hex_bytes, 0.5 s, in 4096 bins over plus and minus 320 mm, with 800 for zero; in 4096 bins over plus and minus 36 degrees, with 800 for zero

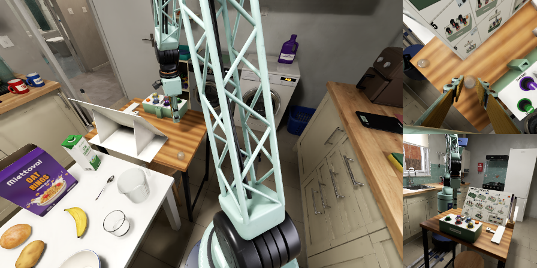R -149 541 716, -1 100 0, -33 0 94, 39. Base. Camera 659, 0 69 73, 100 0 0

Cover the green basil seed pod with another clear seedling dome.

714B0D70B800800800CDA800800800
